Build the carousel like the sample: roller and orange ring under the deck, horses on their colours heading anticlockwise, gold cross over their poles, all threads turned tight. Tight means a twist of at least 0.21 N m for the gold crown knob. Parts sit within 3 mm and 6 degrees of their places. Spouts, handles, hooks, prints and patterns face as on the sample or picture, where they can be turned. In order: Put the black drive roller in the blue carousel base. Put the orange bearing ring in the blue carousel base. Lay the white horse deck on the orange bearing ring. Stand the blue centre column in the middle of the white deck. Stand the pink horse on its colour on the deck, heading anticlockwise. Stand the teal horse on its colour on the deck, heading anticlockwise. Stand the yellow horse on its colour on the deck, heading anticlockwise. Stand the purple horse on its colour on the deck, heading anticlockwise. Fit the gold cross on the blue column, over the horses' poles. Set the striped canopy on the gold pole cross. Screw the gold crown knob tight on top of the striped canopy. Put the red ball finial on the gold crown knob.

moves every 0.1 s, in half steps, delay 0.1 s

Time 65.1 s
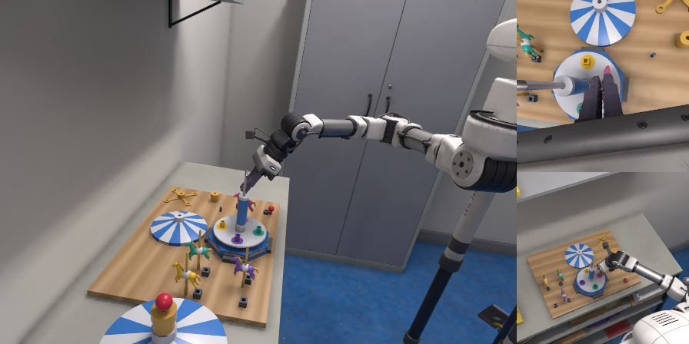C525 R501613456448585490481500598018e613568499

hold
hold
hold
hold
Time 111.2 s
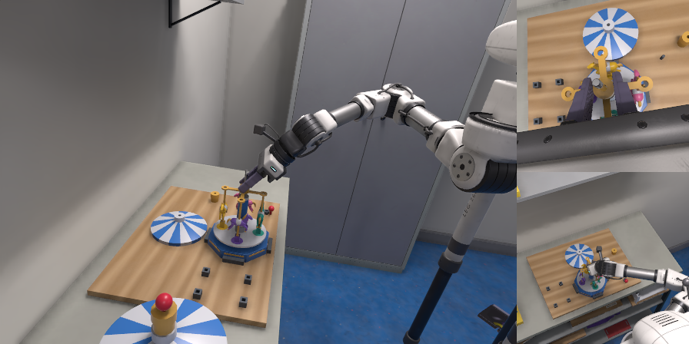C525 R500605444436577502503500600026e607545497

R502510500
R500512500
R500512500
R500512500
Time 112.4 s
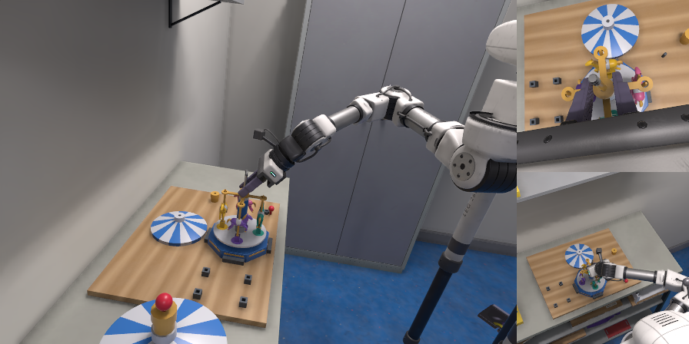C525 R500608443436577502503500600027e606546498

hold
hold
hold
R508486500
R516470499500500500507
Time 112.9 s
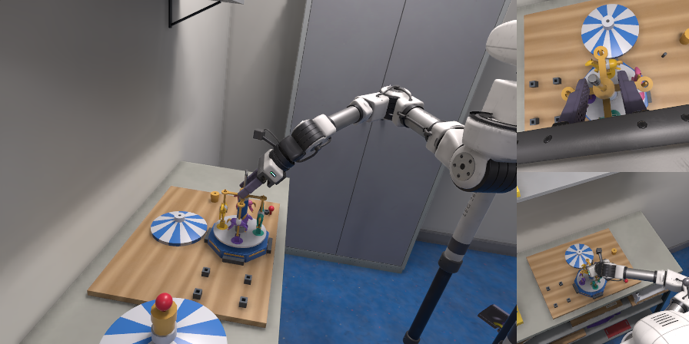C525 R501606444436577502503500600039e607546498

R512460500
R496462499500498500500
R462468502500492500500e482478491
R431476502500486500500e461486487
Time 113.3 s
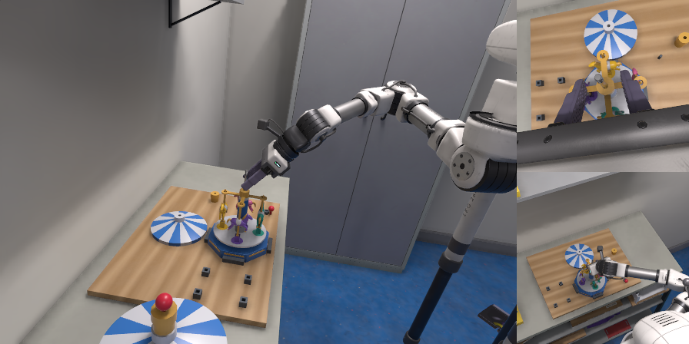C525 R499600444436577501501500600046e607541497

R405480503500478500500
R396486502500470500500
R403494505498464502500
R418504506498460502500
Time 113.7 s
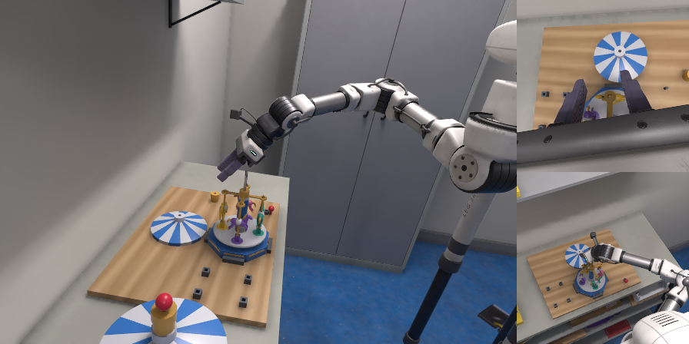C525 R480597444438577489482500598046e595543493

R433516509500458502500
R441528512500458502500
R449548522500458500500
R457566531500460500500
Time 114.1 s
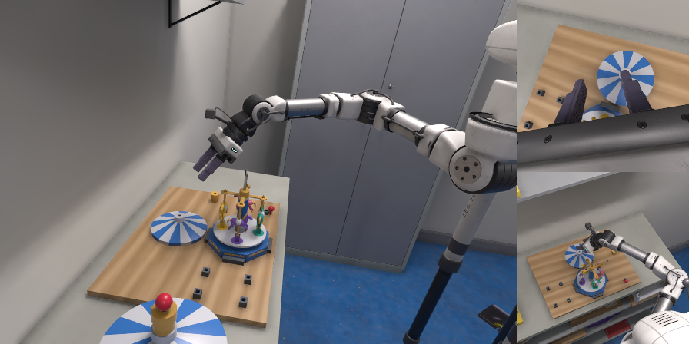C525 R466604448445577468451501587046e587555491

R469586537500466502500
R477596537500474502500
R482592530502482502500
R484580520502490500500
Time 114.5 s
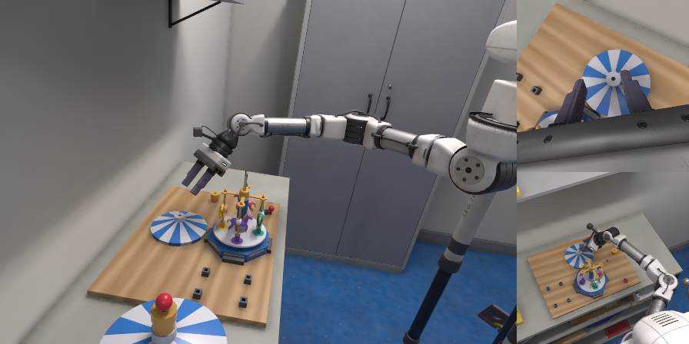C525 R462620454450576460438500578046e581570487

R485558507
R490538500
R493518497
hold
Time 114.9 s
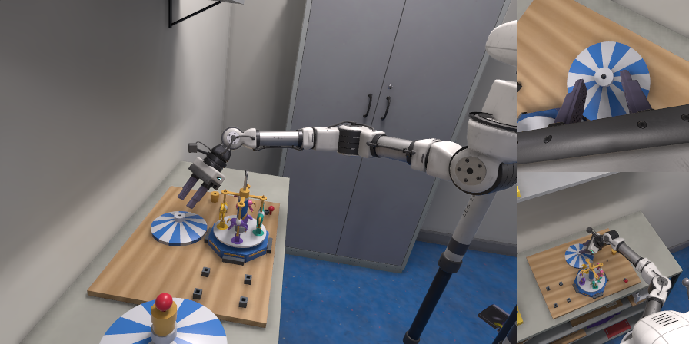C525 R459629454450577459437500577046e578575484

hold
hold
R495514495
R487530488
R482542483
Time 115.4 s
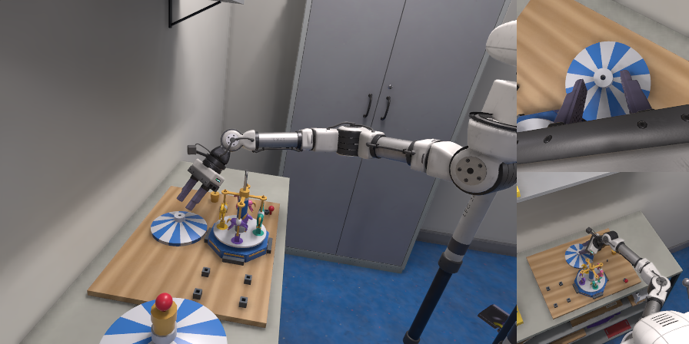C525 R458632453450577459437500578046e577577483

R480540484
R485532489500500502500
R490522490
R495512497
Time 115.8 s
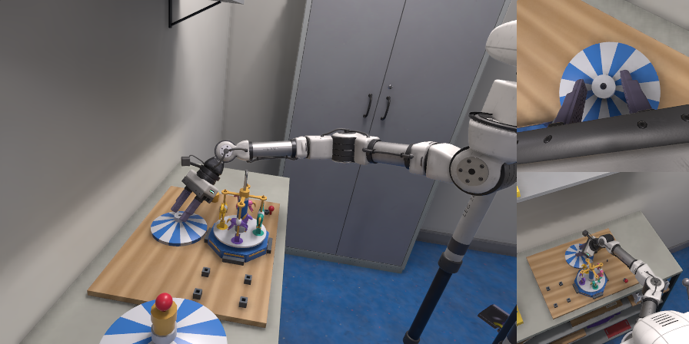C525 R455639450450576459437500577046e574580480

hold
hold
R500500500500500500479
hold
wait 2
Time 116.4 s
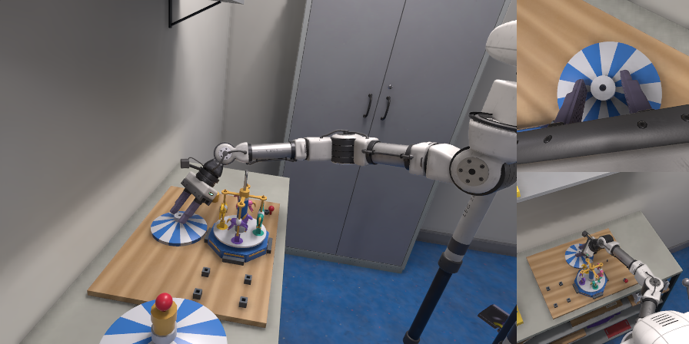C525 R455639450450576459437500577040e573581479

hold
hold
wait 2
R500484500
R500468500
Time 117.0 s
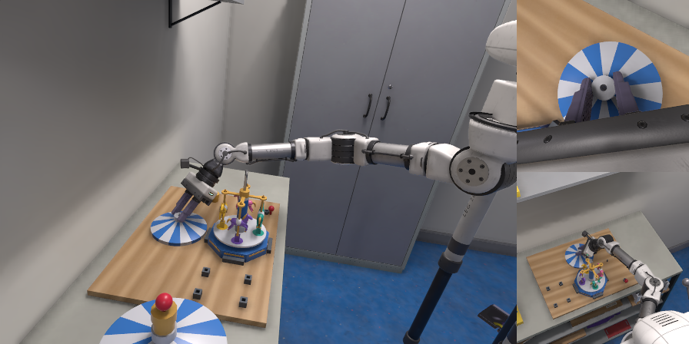C525 R455638450450576459437500577028e573580479

R502450500
R506442499
R512420500500502500500
R516400499500506500500
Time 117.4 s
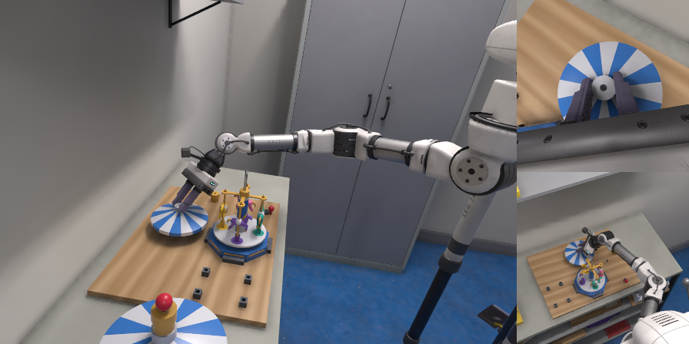C525 R456627450450576460437500578028e575574482

R518386496500508500500
R518384496500508500500
R518384496500510500500
R518384498500512500500
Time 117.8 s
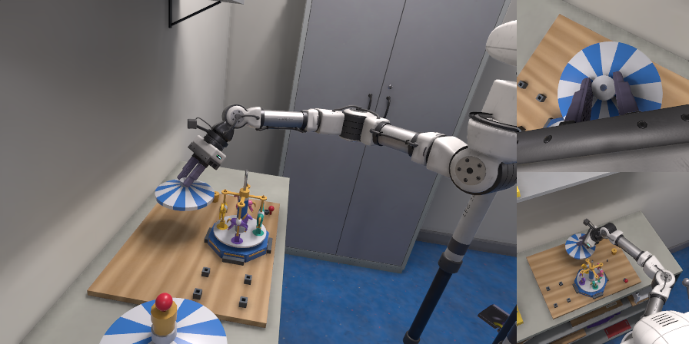C525 R460601450447577464443499582028e580560487

R526386497498516498500
R534390495498518500500
R551404490500518500500
R569422488500516500500
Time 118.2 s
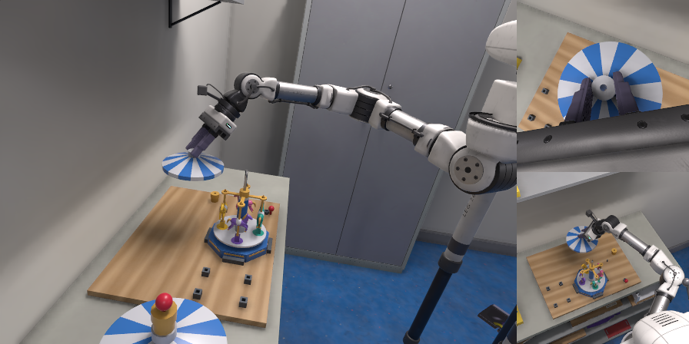C525 R467582449443576470452499588028e587545490

R589452484500514500500
R602478482500512500500
R606494479
R602500480498504498500
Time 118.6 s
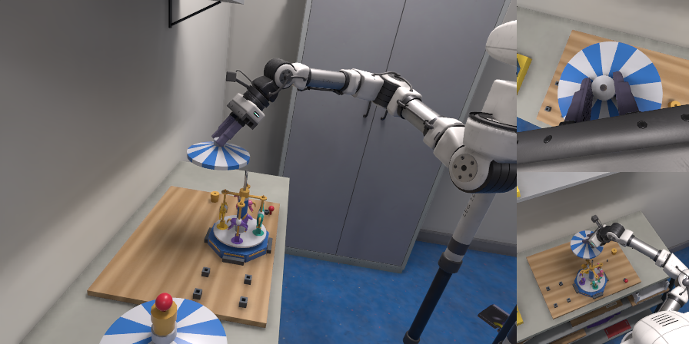C525 R489575445440576475461499592028e604536495

R584508483498504498500
R565514487
R537522493
R516526497
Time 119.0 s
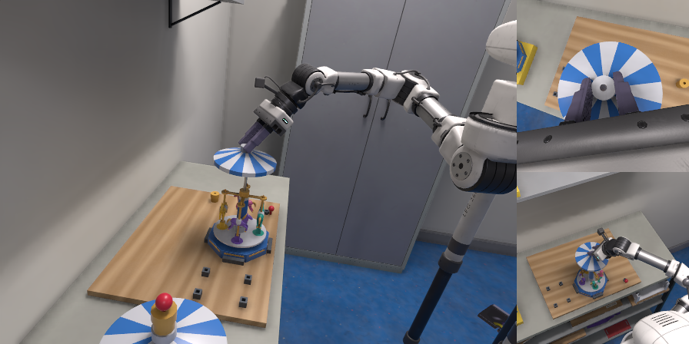C525 R500578443440576476462500593028e616535497

R504520499
hold
hold
hold
R498502500
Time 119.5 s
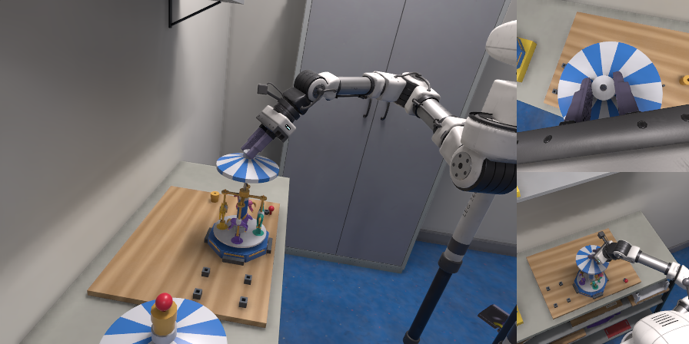C525 R500580443440576476462500593028e616536497

R498506500
R498510500
R500512500
R500512500
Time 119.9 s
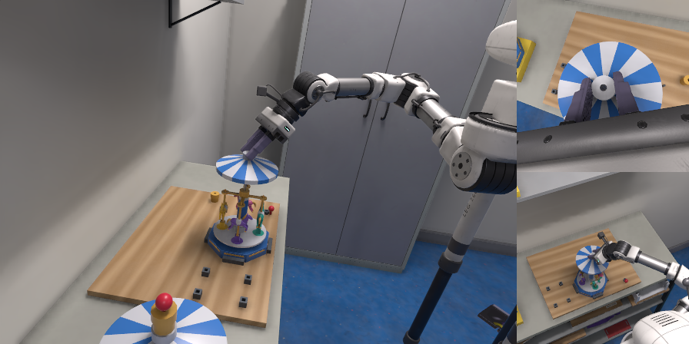C525 R500582443440577475462500593028e616536497

R500512500
R500510500502500500500
R500510500
R500512500
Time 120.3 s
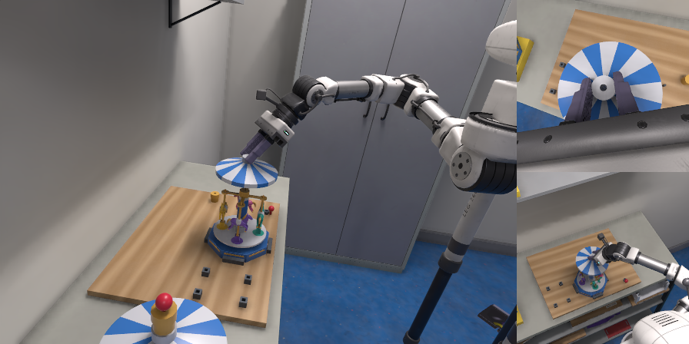C525 R500584443441577476462499592028e615537497

R500512500
R500510500
hold
hold
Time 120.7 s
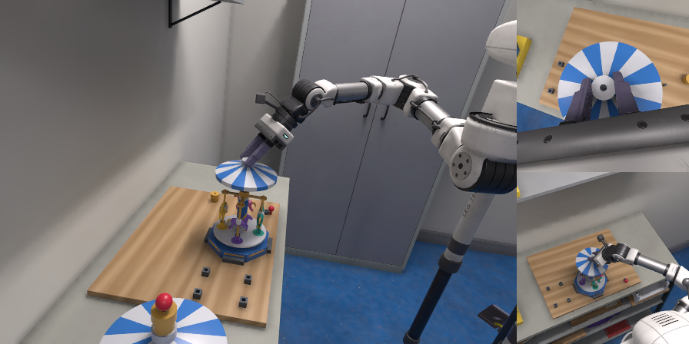C525 R500586443441577476462499592028e615538498

hold
R500518500
R500536500
R500544500
R500540500
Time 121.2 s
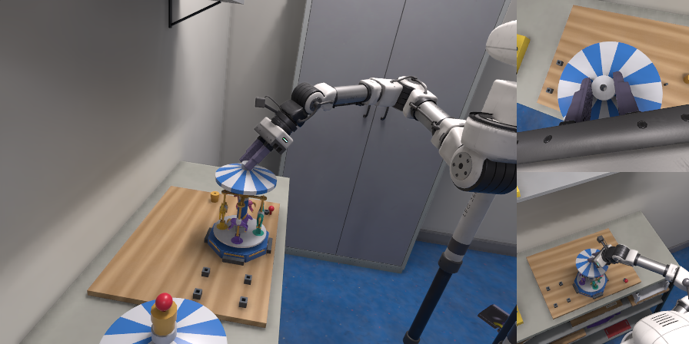C525 R500590442441577476462499592028e615540498

R500530500
R500520500
R500510502
hold
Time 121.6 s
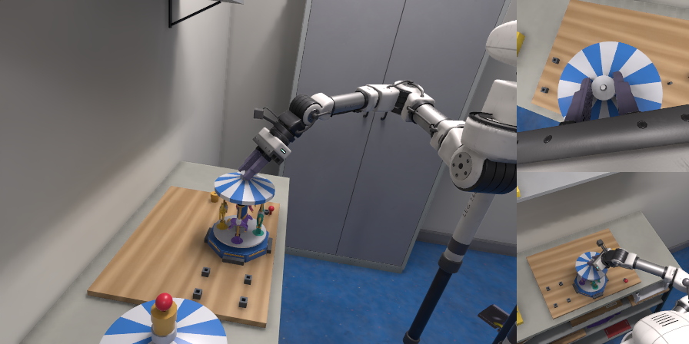C525 R500596442441577476462499592028e614542499

hold
R500502500500500500515
hold
hold
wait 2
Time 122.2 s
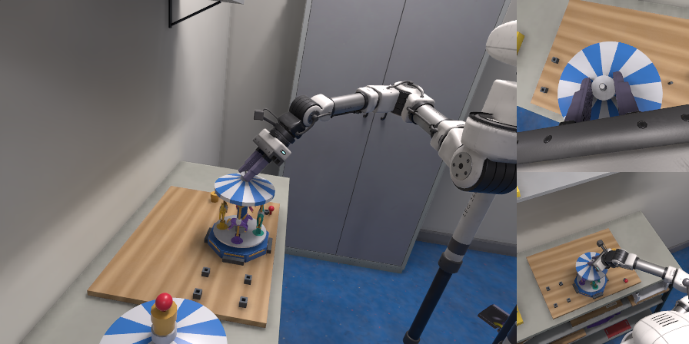C525 R500596443440577476462500592043e614542499

hold
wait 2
R509486504
R518470509500500500503
R524462520
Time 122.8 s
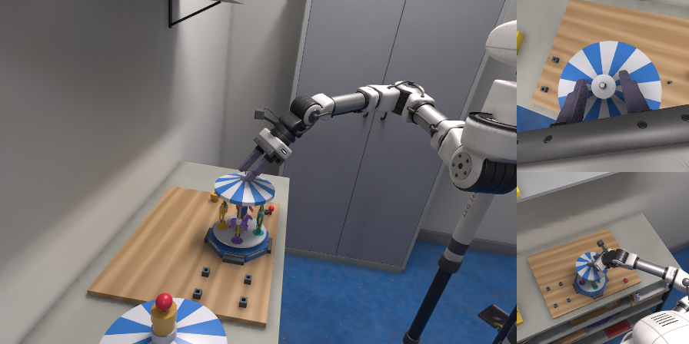C525 R502593444440577476462499593044e617541499

R523464532500502498500
R515478556503504493500
R505494578504506491500
R490516594505508485500
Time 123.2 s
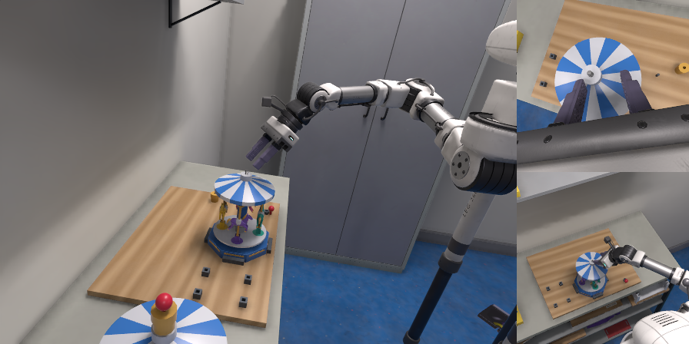C525 R505589456443580479465499594046e623539499

R479532598506512478500
R471542587509516472500
R470546573510518467500
R467550562509520465500
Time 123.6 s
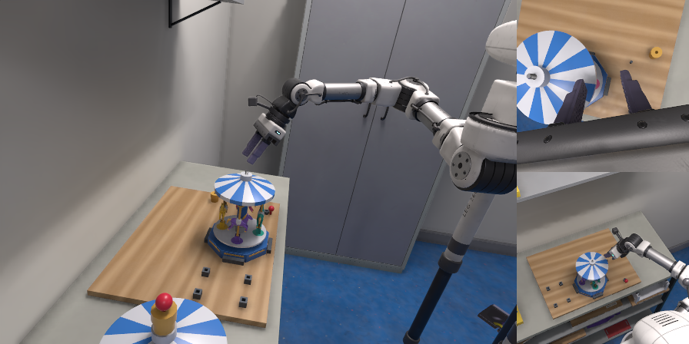C525 R499598473459591489475501597046e613538498

R466552556509520465500
R462556553507520466500
R457560551507520466500
R452568555505520466500
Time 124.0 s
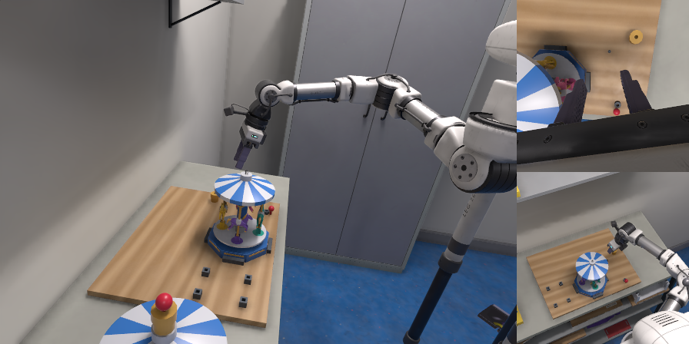C525 R492608483478598496487501599046e594539492

R446572558504518469500
R444578558503516473500
R445578554502512479500
R458574543502506487500
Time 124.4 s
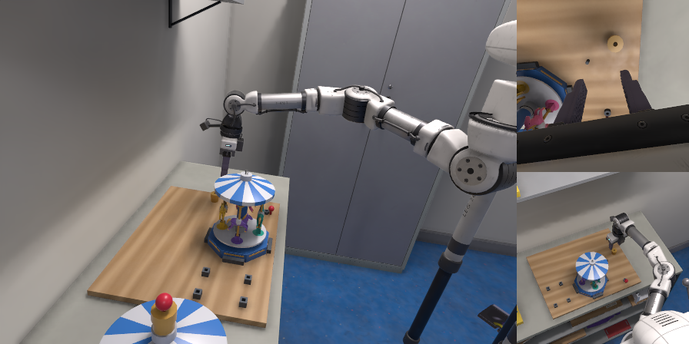C525 R482623494498600499498501600046e571551480

R468566533501504494500
R482554520
R492540510
R497522505
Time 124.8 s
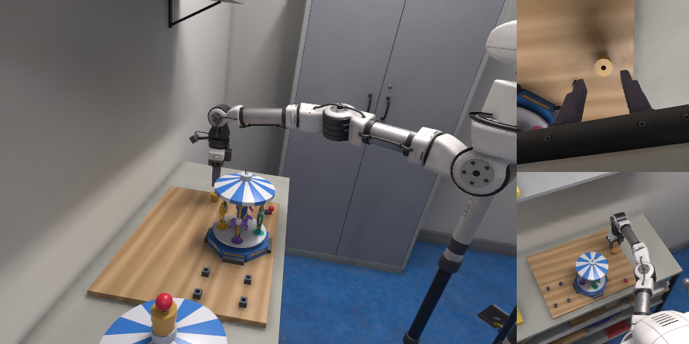C525 R477634498501600499500501600046e562561472

hold
hold
hold
R500512498
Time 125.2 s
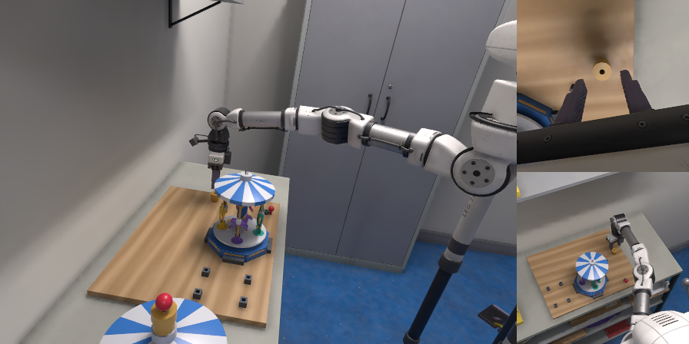C525 R477635499501600500500500600046e561561472

R500526498
R502540498502498500500
R500542500
R500538500
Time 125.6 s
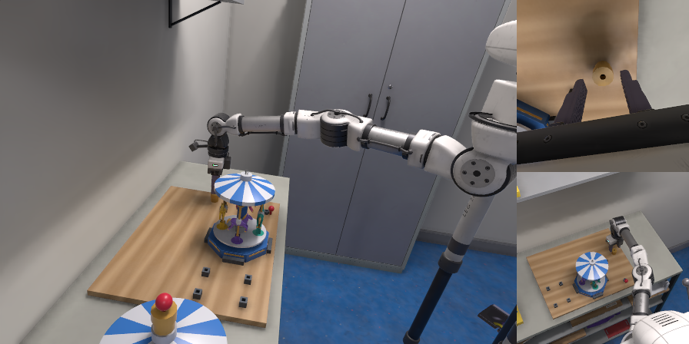C525 R477641498501600500499500600046e561565471

R500532500
R500524502
R500516500
R500510500
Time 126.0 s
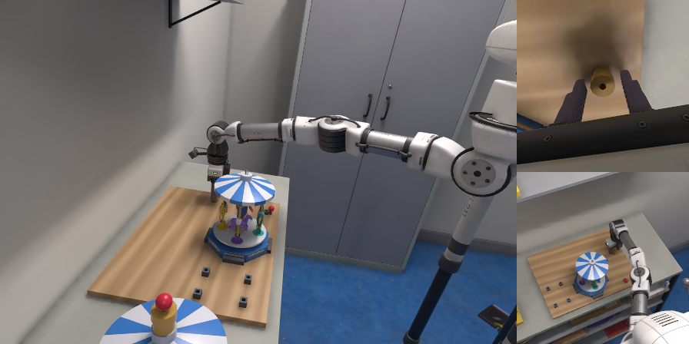C525 R477646498501600500499500600046e560568469

hold
hold
R500498500500500500479
hold
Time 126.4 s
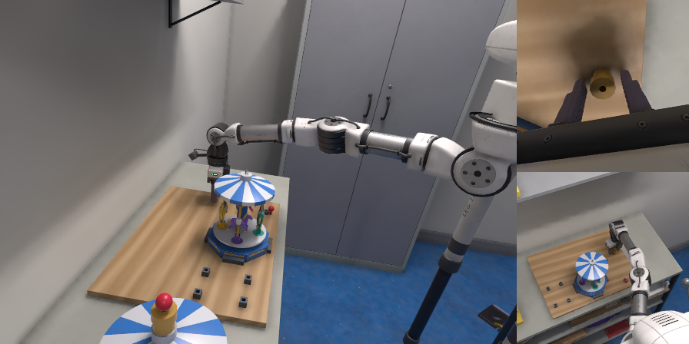C525 R477647498501600500499500600046e560568469

hold
hold
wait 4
R500486500
R500472498
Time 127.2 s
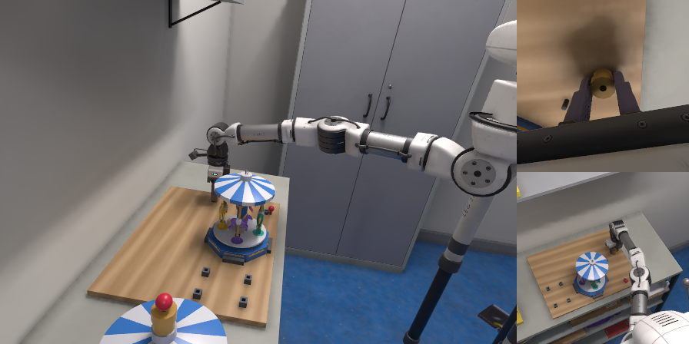C525 R477646498501600500499500600030e560568470

R503456495
R506448489
R510430480
R514414469498500500500
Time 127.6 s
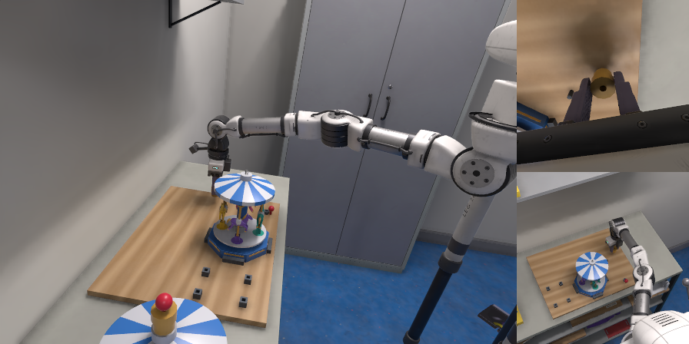C525 R478638497501600501499499600030e564560474

R517402464
R519398462
R520398455
R523400451
